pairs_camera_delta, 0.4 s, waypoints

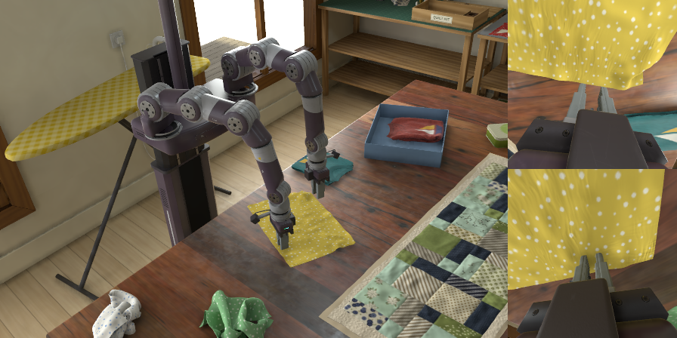R 101 258 1743, 9 82 56, 34 50 -80, 14. L 240 88 1889, 10 83 55, -40 -48 78, 24. Base. Camera 1214, -9 -82 -56

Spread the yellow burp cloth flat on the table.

R: position x=+0 y=+1 z=+1 rotation rx=+0.0 ry=+0.1 rz=-0.1 grip=+1 | L: position x=-47 y=-27 z=+72 rotation rx=+0.3 ry=-0.1 rz=+0.1 grip=-10 | base forward=+0 left=+0 turn_left=+0.0
